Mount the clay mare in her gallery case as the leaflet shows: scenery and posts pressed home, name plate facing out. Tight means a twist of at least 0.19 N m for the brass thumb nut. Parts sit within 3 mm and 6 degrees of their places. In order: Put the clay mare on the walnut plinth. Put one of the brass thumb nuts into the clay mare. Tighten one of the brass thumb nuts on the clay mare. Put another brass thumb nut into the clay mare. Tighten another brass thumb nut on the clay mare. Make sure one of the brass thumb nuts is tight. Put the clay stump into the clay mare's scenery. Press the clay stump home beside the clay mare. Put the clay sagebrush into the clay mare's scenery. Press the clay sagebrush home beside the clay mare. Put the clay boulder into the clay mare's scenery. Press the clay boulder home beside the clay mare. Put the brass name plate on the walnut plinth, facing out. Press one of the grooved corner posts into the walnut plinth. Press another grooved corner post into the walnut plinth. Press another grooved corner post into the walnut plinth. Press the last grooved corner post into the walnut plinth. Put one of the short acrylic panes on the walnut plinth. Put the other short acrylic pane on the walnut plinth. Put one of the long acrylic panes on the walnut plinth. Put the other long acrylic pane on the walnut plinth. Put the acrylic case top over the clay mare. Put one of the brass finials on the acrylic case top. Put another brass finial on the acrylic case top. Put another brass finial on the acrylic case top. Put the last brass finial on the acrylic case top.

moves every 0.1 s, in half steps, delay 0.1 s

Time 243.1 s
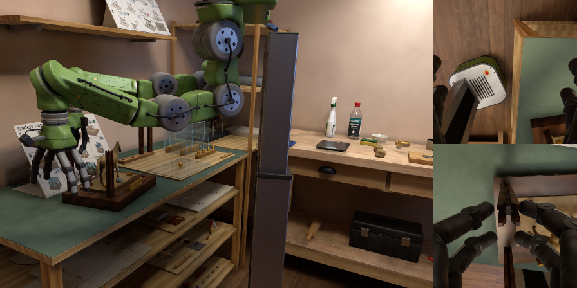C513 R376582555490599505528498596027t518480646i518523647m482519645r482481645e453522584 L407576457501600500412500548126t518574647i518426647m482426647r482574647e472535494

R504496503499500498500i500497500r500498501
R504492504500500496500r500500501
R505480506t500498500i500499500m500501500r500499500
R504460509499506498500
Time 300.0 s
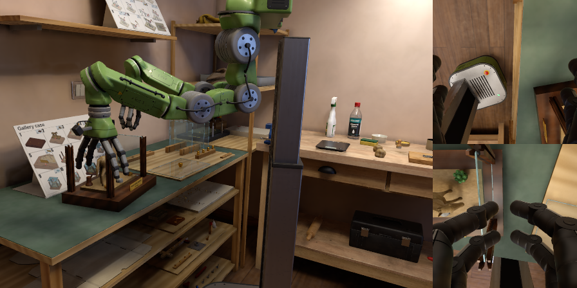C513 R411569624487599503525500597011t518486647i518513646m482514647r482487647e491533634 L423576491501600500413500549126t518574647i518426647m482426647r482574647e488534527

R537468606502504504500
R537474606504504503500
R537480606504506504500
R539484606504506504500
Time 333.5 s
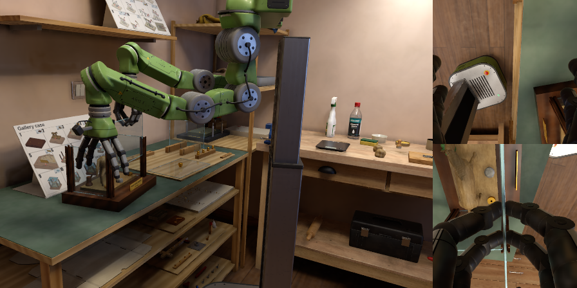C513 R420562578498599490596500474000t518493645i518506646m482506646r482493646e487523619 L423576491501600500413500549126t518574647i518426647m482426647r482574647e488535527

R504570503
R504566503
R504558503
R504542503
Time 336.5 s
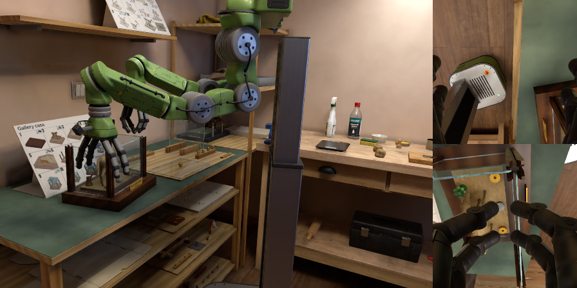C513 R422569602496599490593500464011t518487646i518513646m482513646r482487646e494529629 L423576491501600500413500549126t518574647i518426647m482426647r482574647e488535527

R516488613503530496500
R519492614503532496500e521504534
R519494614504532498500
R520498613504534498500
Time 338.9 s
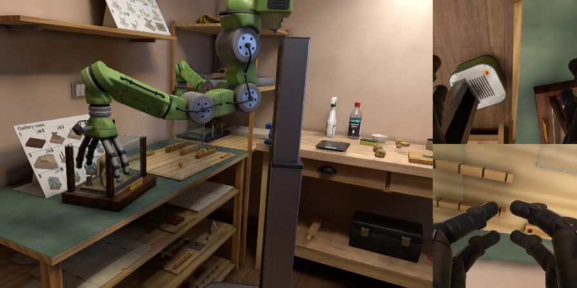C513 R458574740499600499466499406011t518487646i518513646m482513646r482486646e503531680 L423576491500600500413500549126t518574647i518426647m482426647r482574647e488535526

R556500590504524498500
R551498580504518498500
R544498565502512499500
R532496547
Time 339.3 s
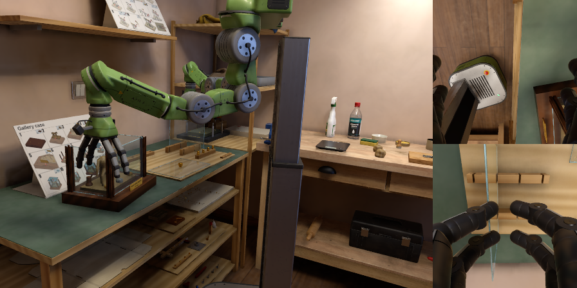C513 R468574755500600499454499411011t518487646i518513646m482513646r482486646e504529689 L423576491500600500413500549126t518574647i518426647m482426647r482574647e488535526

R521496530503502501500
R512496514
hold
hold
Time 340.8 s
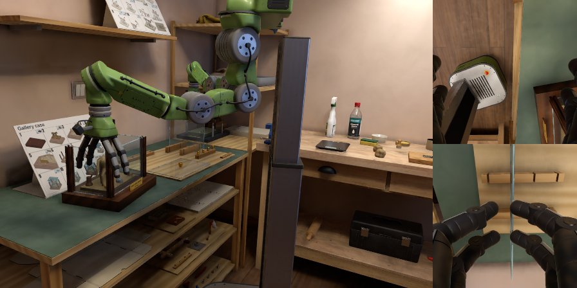C513 R471574761500600500453500412011t518487646i518513646m482513646r482486646e505528693 L423576491501600500413500549126t518574647i518426647m482426647r482574647e488535527

B507519499
B511529499
B511530499
B507520500
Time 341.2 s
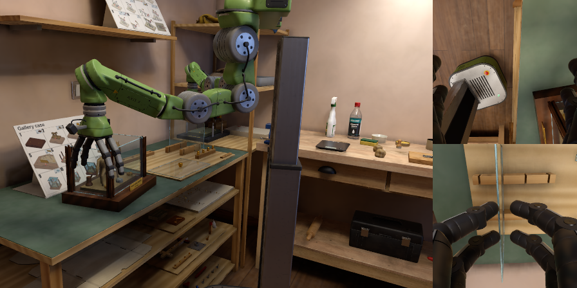C513 R468575754500600500452500412011t518487646i518513646m482513646r482486646e502528687 L420576485500600500413500549126t518574647i518426647m482426647r482574647e484535520

hold
hold
hold
hold
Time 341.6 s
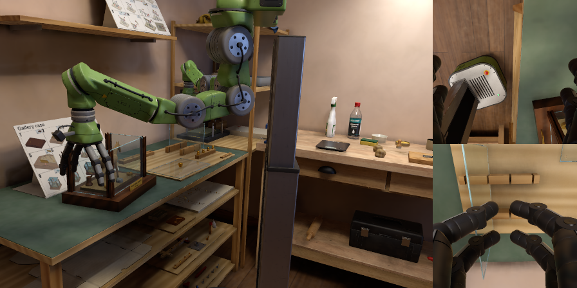C513 R466574750500600500452500412011t518487646i518513646m482513646r482486646e500528682 L418576480500600500413500549126t518574647i518426647m482426647r482574647e483535516

hold
hold
hold
hold
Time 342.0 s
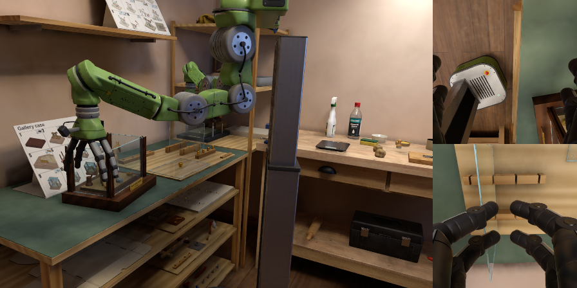C513 R465574750500600500452500412011t518487646i518513646m482513646r482486646e499528682 L417577480501600500413501549126t518574647i518426647m482426647r482574647e482535516

hold
hold
R500498518
R491494527
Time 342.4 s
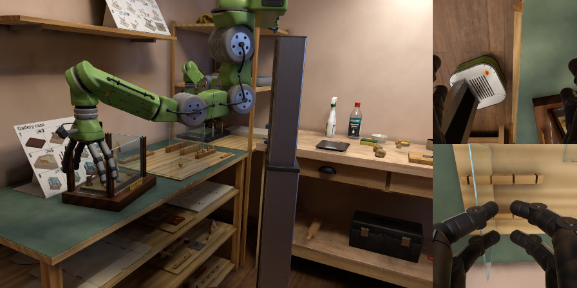C513 R466574750500600500452500412011t518487646i518513646m482513646r482486646e499528682 L418576480500600500413500549126t518574647i518426647m482426647r482574647e482535516

R484494539503502501500
R483502546504502500500
R485512541502500499500
R492522529
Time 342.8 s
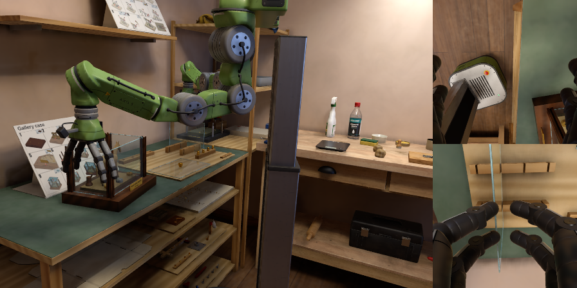C513 R462574759500600501452501412011t518487646i518513646m482513646r482486646e496524689 L417576480501600500413500549126t518574647i518426647m482426647r482574647e482535516

R498524514
R502518504501500502500
R502508499
hold
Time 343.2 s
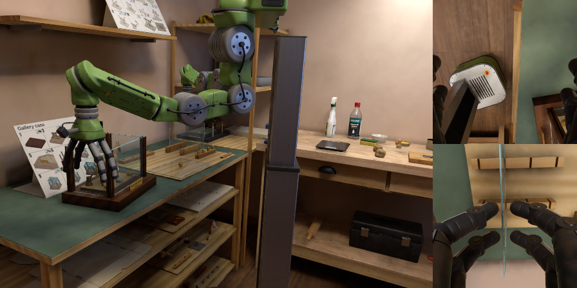C513 R461579762500600500452500412011t518487646i518513646m482513646r482486646e495523693 L418576481500600500413500549126t518574647i518426647m482426647r482574647e482535516

hold
hold
hold
hold
R504510500496500502500
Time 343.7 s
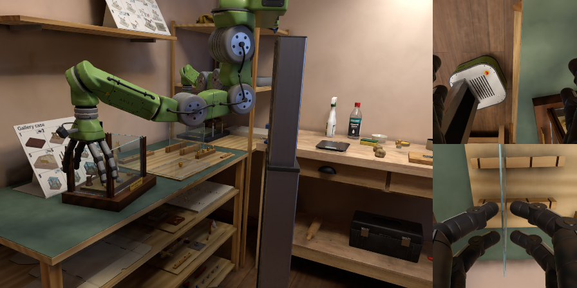C513 R461579762500600500452500412011t518487646i518513646m482513646r482486646e495523693 L417576480501600500413500549126t518574647i518426647m482426647r482574647e482535516

R505524502495500503500
R504536500
R502540499
R502534499 L501500497
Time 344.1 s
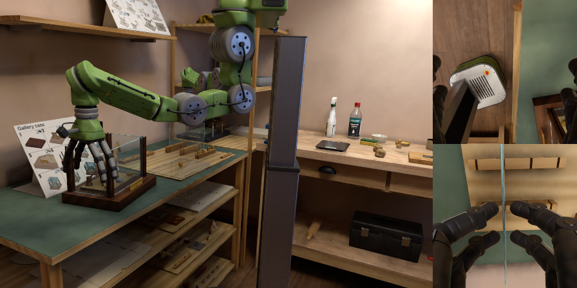C513 R462584763499600497452497412011t518487646i518513646m482513646r482486646e495524694 L418576480500600500413500549126t518574647i518426647m482426647r482574647e482535516

R502522499
R503510496
hold
hold
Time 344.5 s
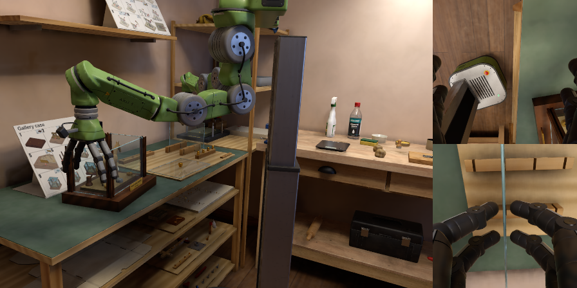C513 R462590763499600498452498412011t518487646i518513646m482513646r482486646e495526694 L417576480501600500413500549126t518574647i518426647m482426647r482574647e482535516

Rt500502500i500498500m500498500r500502500
Rt500504500i500496500m500496500r500504500
hold
Rt500504500i500496500m500496500r500504500
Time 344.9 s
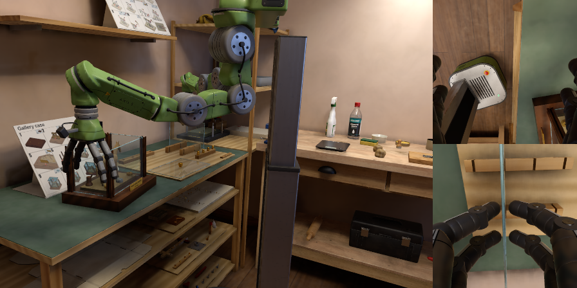C513 R462590763499600498452498412005t518490646i518511646m482510646r482489646e495526694 L417576480501600500413500549126t518574647i518426647m482426647r482574647e482535516

Rt500504500i500496500m500496500r500504500
Rt500504500i500496500m500496500r500504500
Rt500499500i500501500m500501500r500505500
Rt500504498i500493497m500493497r500507497
Rt500513493i500481490m500481490r500518490
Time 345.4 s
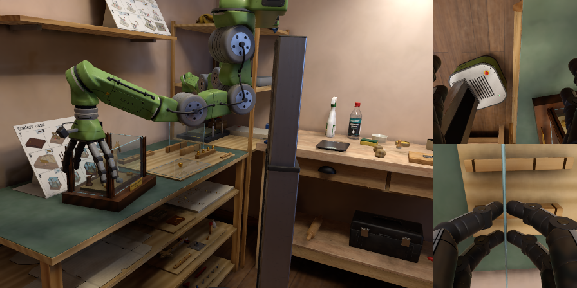C513 R462590763499600498452498412002t518492647i518509647m482509647r482492647e495526694 L417576480501600500413500549126t518574647i518426647m482426647r482574647e482535516

Rt500520489i500471483m500470483r500528482
Rt500520488i500470481m500470481r500529481
Ri500471482
Rm500471482
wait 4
R501494497
hold
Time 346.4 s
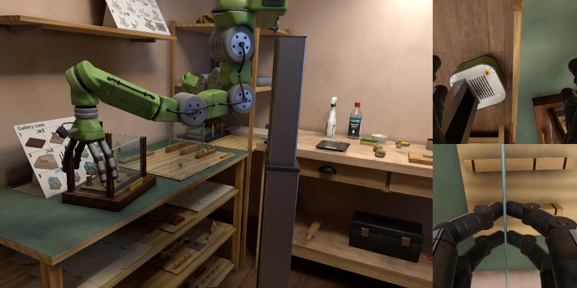C513 R462590763499600498452498412000t518494645i518507646m482507646r482494646e495526694 L417576480501600500413500549126t518574647i518426647m482426647r482574647e482535516

hold
hold
R503480496
R503460496
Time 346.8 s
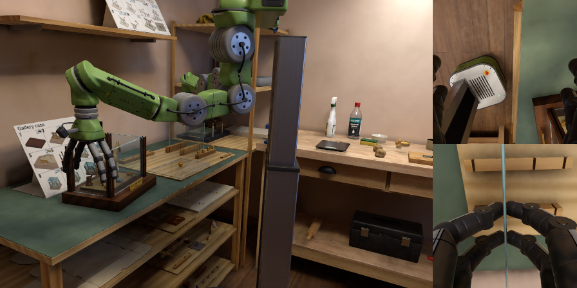C513 R461589763499600498452498412000t518494645i518507646m482507646r482494646e495526694 L417576480501600500413500549126t518574647i518426647m482426647r482574647e482535516

R501448497
R499450494
R487460484
R472472467
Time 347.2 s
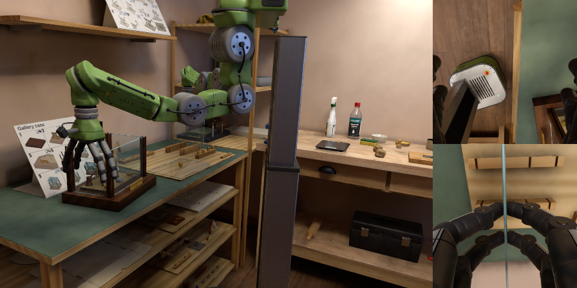C513 R461580762499600498452498412000t518494645i518507646m482507646r482494646e495523694 L418576480501600500413500549126t518574647i518426647m482426647r482574647e482535516

R451474446
R438468430
R430464419
R431462416
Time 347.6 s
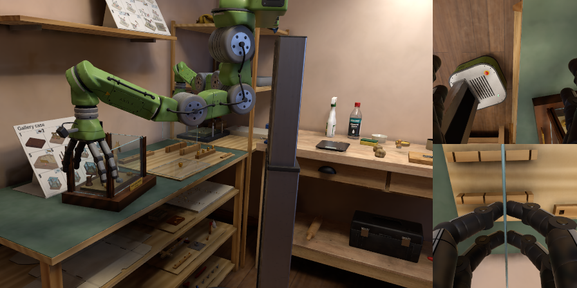C513 R450574751499600498452498412000t518494645i518507646m482507646r482494646e492524688 L417576481501600500413501549126t518574647i518426647m482426647r482574647e482535516

R432462413
R435462414
R436464411501492502500
R439464410502482504500
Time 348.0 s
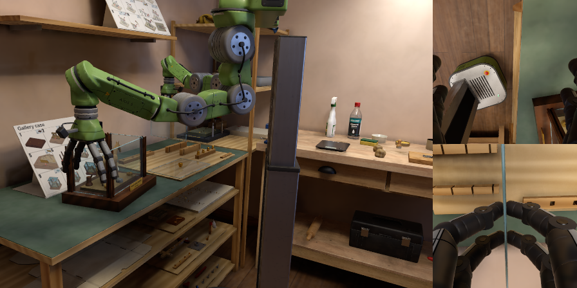C513 R436567733499600499452498412000t518494645i518507646m482507646r482494646e486525678 L417576480501600500413500549126t518574647i518426647m482426647r482574647e482535516

R443464408505474506500
R446462406510470511500
R449462402512466514500e501510439
R453462401513464518500e508516440
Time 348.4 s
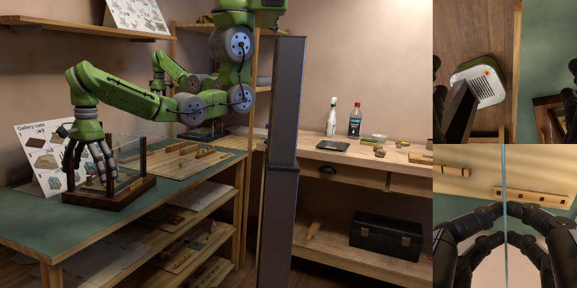C513 R424560714492600504470502405000t518494645i518507646m482507646r482494646e484525667 L417576480501600500413501549126t518574647i518426647m482426647r482574647e482535516

R457462401515462521500e514520439
R462464401518460522500
R463462400518458522500
R465464399517458521500
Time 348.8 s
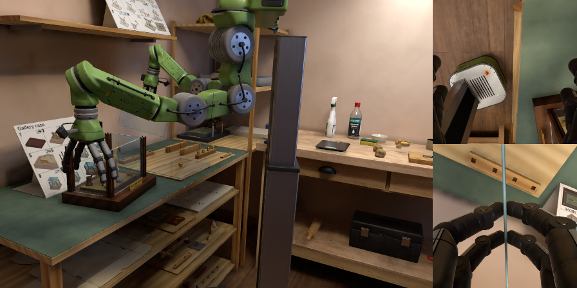C513 R415552693475596512496512401000t518494645i518507646m482507646r482494646e488530654 L417576480501600500413500549126t518574647i518426647m482426647r482574647e482535516

R470464399514456520500
R471466401513456516500
R471466398511456513500
R471466398510458506500
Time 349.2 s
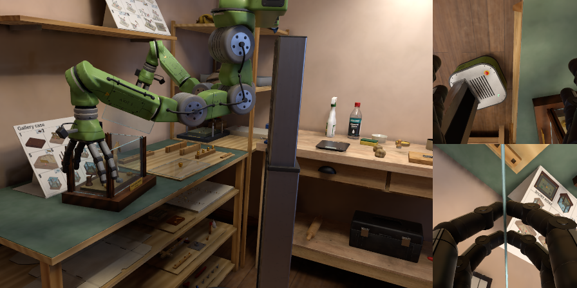C513 R407544669458590511528525407000t518494645i518507646m482507646r482494646e491534642 L417576480501600500413500549126t518574647i518426647m482426647r482574647e482535516

R473466397508458498500
R473466397505458493500
R473468397504460487500
R473468397504460482500
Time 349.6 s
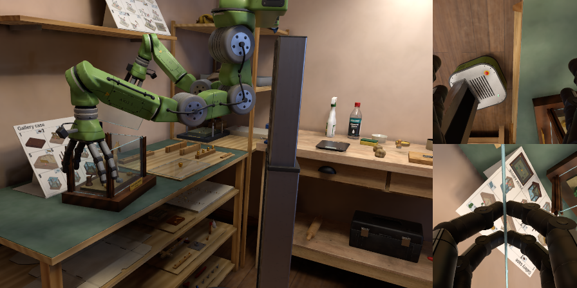C513 R402538650459591505552528419000t518494645i518507646m482507646r482494646e488530638 L417576480501600500413500549126t518574647i518426647m482426647r482574647e482535516

R472470395504462478500r500528483
R471472396503462474500
R470476394502464472500
R468480395504466473500
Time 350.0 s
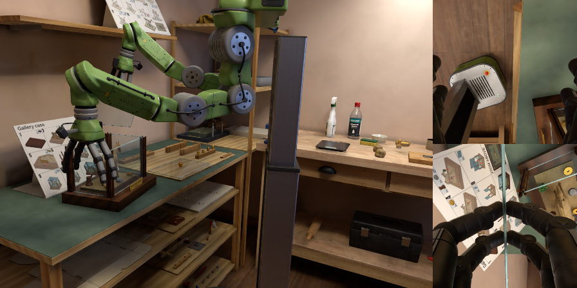C513 R396533627475597499576519438000t518494645i518507646m482507646r482494646e479516631 L417576480501600500413500549126t518574647i518426647m482426647r482574647e482535516

R463486395504466476500
R462492396503468479500
R460500402503472483500
R457506410503474487500
